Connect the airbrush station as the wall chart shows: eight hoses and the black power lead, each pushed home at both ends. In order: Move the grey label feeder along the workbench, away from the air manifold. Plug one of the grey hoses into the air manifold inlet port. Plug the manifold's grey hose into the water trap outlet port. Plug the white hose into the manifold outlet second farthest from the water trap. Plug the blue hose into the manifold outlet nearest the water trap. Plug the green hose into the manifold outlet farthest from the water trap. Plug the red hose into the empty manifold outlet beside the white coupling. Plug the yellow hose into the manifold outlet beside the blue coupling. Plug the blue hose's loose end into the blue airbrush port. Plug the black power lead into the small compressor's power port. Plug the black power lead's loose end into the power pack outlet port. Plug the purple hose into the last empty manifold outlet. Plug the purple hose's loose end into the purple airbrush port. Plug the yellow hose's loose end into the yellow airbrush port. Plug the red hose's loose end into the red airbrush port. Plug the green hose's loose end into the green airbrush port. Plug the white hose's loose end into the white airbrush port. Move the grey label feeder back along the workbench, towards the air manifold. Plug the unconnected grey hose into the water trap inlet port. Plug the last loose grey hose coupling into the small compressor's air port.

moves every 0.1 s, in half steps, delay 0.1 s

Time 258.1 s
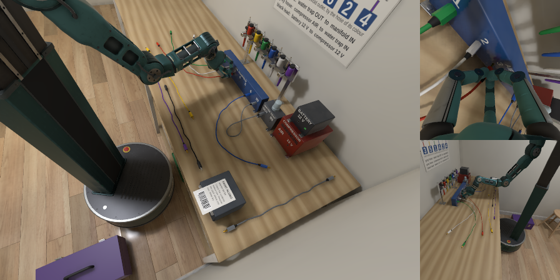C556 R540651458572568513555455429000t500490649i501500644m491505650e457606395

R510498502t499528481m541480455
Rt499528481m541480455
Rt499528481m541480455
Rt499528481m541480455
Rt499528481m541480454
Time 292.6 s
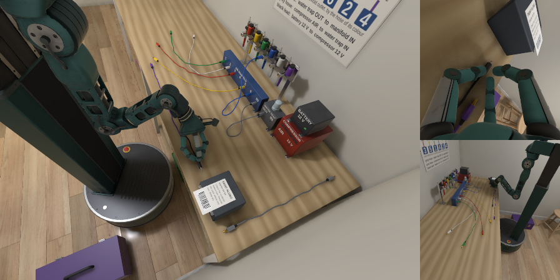C556 R505657336525564428428462442016t500482650i513508650m487508650e421645365

R504514486t500502500i497498499m503498499
R502510493t500496503i506503504m495503504
R500510497t500503499i496498499m503498499
Rt500509496i489493494m511494494
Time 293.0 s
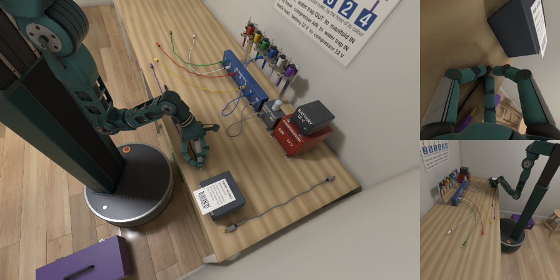C556 R506659333525564428428462441015t500483651i513508651m487508651e420645365

Rt500508497i489493494m511494494
Rt500504499i496498498m506497497
Rt500511495i492495495m515491491
Rt500523485i479488482m528483477
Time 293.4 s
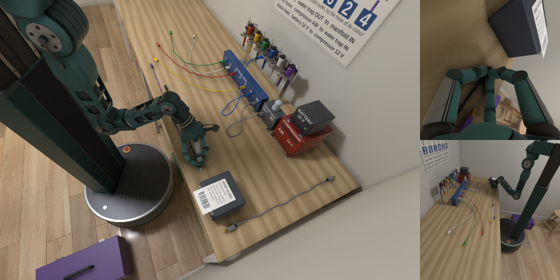C556 R506660334525564428428462441006t500486650i505503647m489507650e420645365

Rt500532476i470483469m537478463
Ri472484471
Rt500526483i476486477m534480468
Rt500528480i473485472m537478462
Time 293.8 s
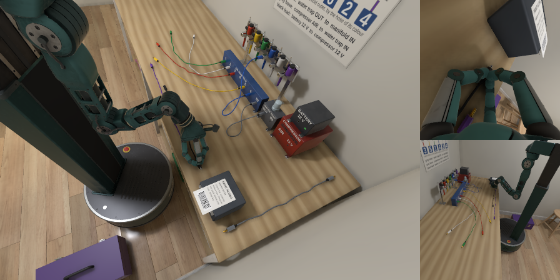C556 R506660333525564427428462442000t500490648i501500644m491505650e420645365

Rt500529479
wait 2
R503486500498498501500
R508468501497496503500
R523452502494488505500t500527480i475486474m535480464
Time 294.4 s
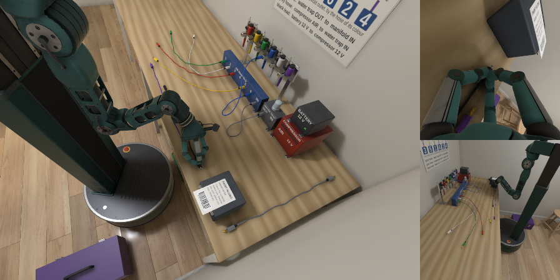C556 R506658334525564427429461441000t500490648i500500644m491505650e420645365

R537452504490478510500t500522486i480488482m531482473
R549466506487470513500t500519488i483490485m528484477
R557482510486466514500
R560494510485462517500t500520488i482490485
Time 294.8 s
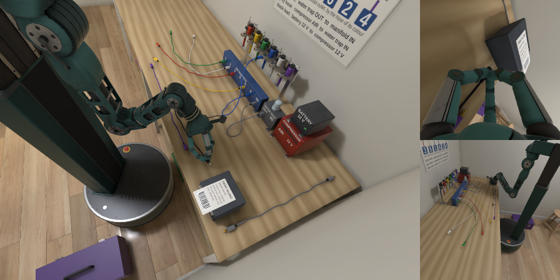C556 R515650335533561428443452434000t500489648i500500645m491505650e430644365

R563500511487462516500t500522486i480489482m530483474
R564502512487460513500t500525483i477487478m533481469
R563502514486460511500t500528479i474485472m536479463
R563500514488460510500t500525483i477487478m533481469
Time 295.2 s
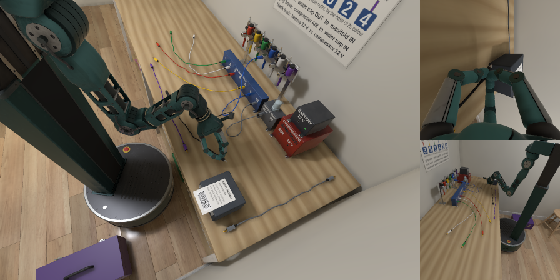C556 R529649337547557433469439427000t500490649i500500645m491505650e440643365

R564500512490460510500t500521487i482489484m529483476
R564500512492458509500
R563502511491458508500
R566502511491458508500
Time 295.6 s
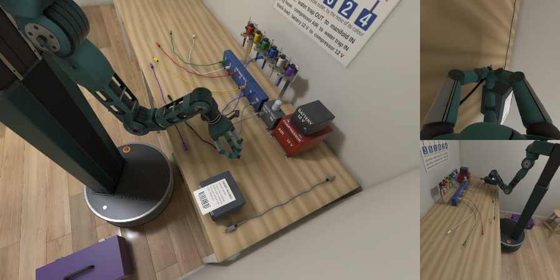C556 R542650340561556444496432426000t500489649i500500645m491505650e449640363

R566502511492458506500t500523485i480488481m531482473
R567500513494456505500
R566502511494456502500t500526482i477487477m534480468
R566502511496456501500t500529479i474485472m537479462
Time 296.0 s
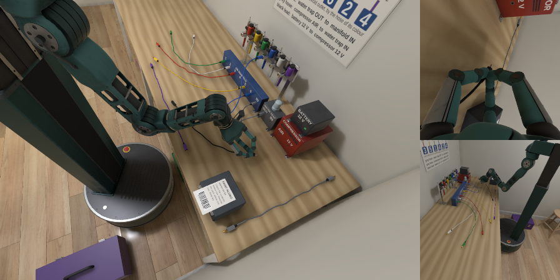C556 R557650343573556462520428433000t500490649i500500645m491505650e459636361

R566502511496458501500t500530477i472484469m538478459
R568500514497458500500
R569500516499460498500
R566502518500468497500
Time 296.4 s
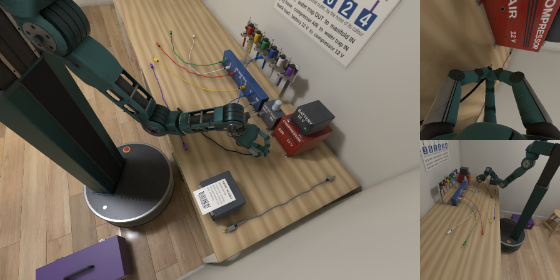C556 R571650347582556485539427444000t500490649i500500645m491505650e469630357

R560502520500478497500
R549502519499488498500
R537500517499494498500
R519500510500498500500
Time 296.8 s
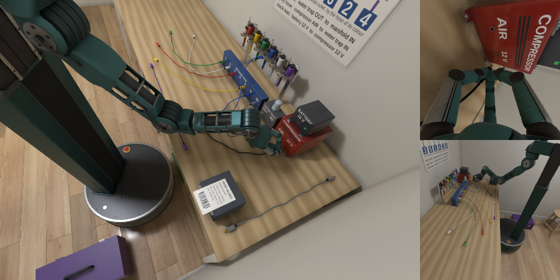C556 R583651351584554496546426451000t500490649i500500645m491505650e479622355

Rt500528480i474485473m537479463
Rt500524484i479488480m532481471
Rt500521487i482489484m529483475
hold
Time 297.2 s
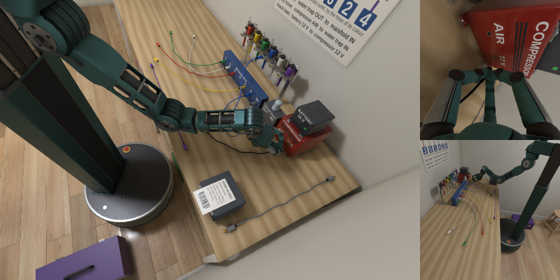C556 R585651352584554497546426451000t500490649i500500645m491505650e481620356

hold
hold
hold
R508502504
R515502509500500497500
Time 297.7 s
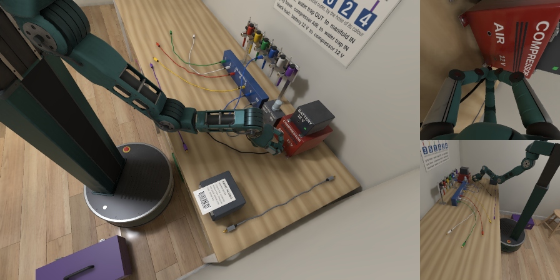C556 R585651352584554497546426451000t500489649i500500645m491505650e481620356

R518500509
R513500507
R509500505
R508500504
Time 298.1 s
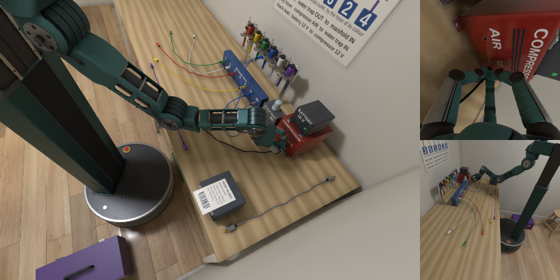C556 R588651354585553497545426451000t500489649i500500645m491505650e483618356

R508500504
R507498505
R505498503t500523485i480488481m531482473
R504500502500498500500t500526481i476486476m534480467
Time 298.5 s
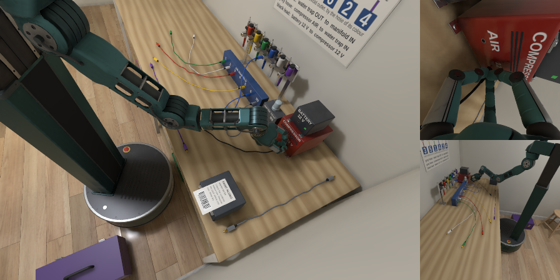C556 R589651354584554496545426451000t500489649i500500645m491505650e484617356

R504500502t500529478i473485471m537478462
Rt500531477i472484469m538478459
hold
R508498506
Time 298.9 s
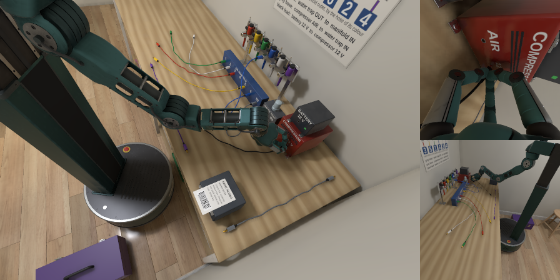C556 R589651354584554497546426451000t500490649i500500645m491505650e484616356

R513498507
R519496510
R520496512
R519496510
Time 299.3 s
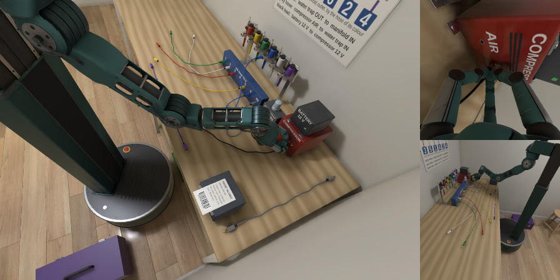C556 R590651354584554497546426451000t500490649i499500645m490506650e485615356

R519496510
R520498512
R521498514
R519498510
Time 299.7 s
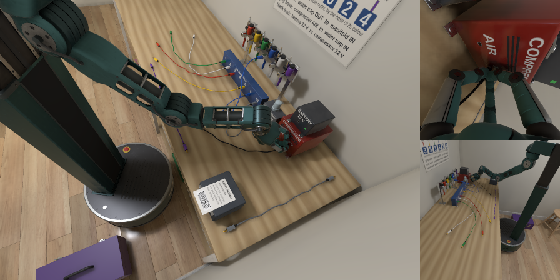C556 R591651355584555496546426451000t500489649i499500645m490506650e486614357

R519496508
hold
hold
hold
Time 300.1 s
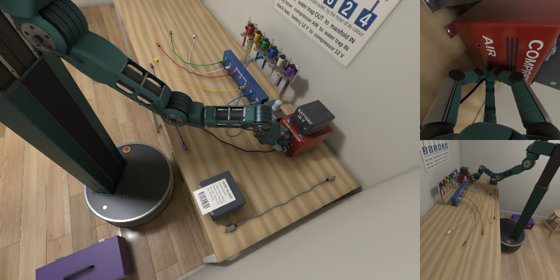C556 R592651355583555496546426451000t500489649i499500644m490506650e487613357

hold
R508498504t500530478i474485472m538478461
R499500498t500519488i486492487m527485478
R495500497t500500499i507504502m505497496
R495500497t500488503i520512507m490506502
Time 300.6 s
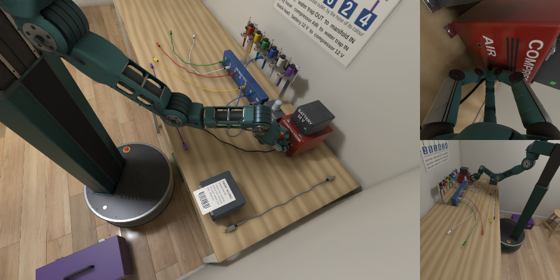C556 R591651355584554497546426451000t500489649i499500645m490506650e486614357

R491500495t500488503i520511507m488507502
R485500491t500488504m487507503
R481494490t500495501i513507504m494503501
R474492490t500499500i509505503m499500500
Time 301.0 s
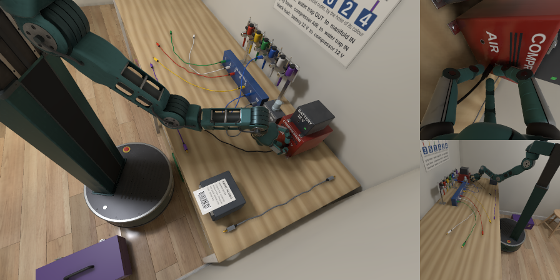C556 R589651354584554497546426451026t500477652i516509651m480511652e484616356

R465488485i502501501
R459482482i498499500
R463478483
R473478489
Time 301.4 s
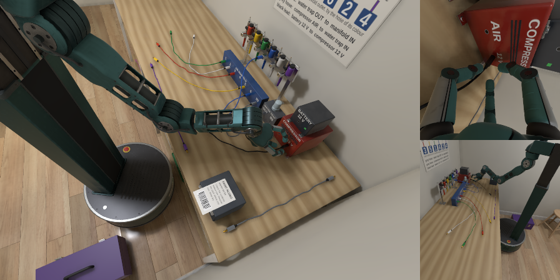C556 R583648351584554497546426451032t500476652i522513653m479512652e479621355

R487486493
hold
hold
hold
R500496500
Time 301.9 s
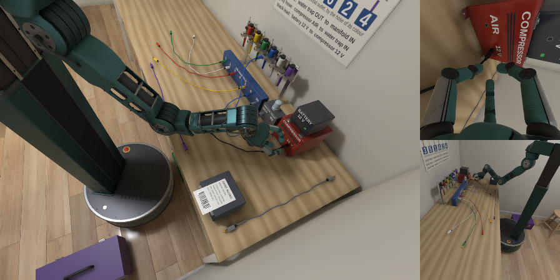C556 R579645349584554497546426451031t500476652i520512653m479512652e477623354

R500488500e500488500
R500476500e500476500
R500464500e500464500
R500454500e502458499
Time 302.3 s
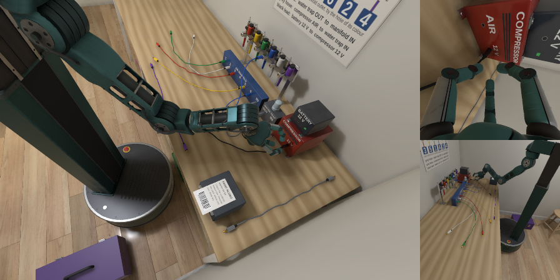C556 R579643349584554497546426451031t500476652i520512653m479512652e477621354

R500446500e503454500
R500448500e502454499
R500454500e500456500
R500458500e500458500
